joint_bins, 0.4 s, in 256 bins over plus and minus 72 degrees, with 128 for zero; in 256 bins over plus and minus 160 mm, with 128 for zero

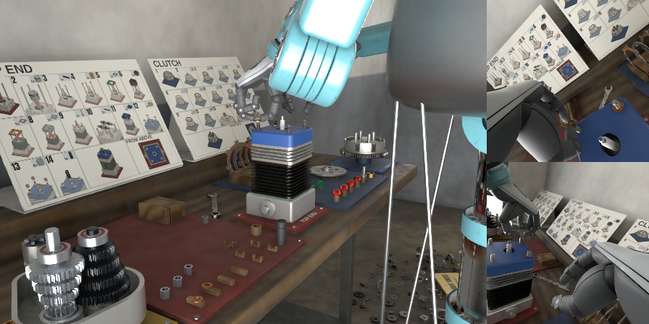R joints 50 4 -28 35 79 -71 -54, 515 -29 210, -32 39 -86, 52 84 19, 21, tips 15 29 125, 21 65 125, 4 65 125. L joints 17 14 -38 107 -14 -97 66, 432 160 199, 0 0 -100, -85 -53 0, 3, tips 17 -33 107, 18 -58 108, 6 -44 65. Torso joints 513. Base. Camera -312 704 340, 80 -55 -23, -57 -82 -1

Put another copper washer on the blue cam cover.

128 128 128 128 128 128 128 55 128 128 128 128 128 128 128 128 128 127 128 128 126 127 131 129 0 128 128 128 128 128 128 128 128 128 128 128 128 128
